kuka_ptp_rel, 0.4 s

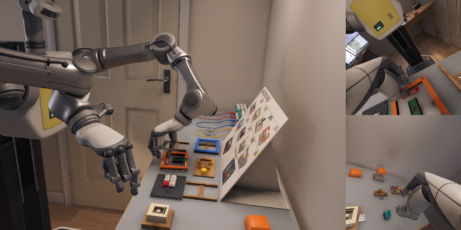R joints 117 100 -116 132 -134 72 -79, 531 -432 163, 31 -13 -94, 77 -55 32, 19, tips 15 26 134, 16 76 136, 7 47 80, -11 44 71. L joints 103 28 -120 75 -25 77 46, 520 -4 39, -2 0 -100, 99 15 -2, 17, tips 16 -34 134, 26 -67 135, 7 -67 136, -11 -43 71. Torso joints 649. Base. Camera 708 -917 481, -16 94 -30, 98 18 2

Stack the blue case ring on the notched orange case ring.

R: PTP_REL {A1 0.00, A2 -0.16, A3 0.02, A4 -0.05, A5 0.04, A6 0.06, A7 0.06}
R: GRIP(19.2)
L: PTP_REL {A1 4.54, A2 10.01, A3 0.81, A4 8.32, A5 -7.98, A6 -6.40, A7 -3.12}
L: GRIP(20.6)
L: SET_thumb({thumb_x -0.1, thumb_y 1.7, thumb_z -0.3})
L: SET_index({index_x 0.0, index_y -2.3, index_z 0.1})
L: SET_middle({middle_x 0.0, middle_y -1.9, middle_z 0.0})
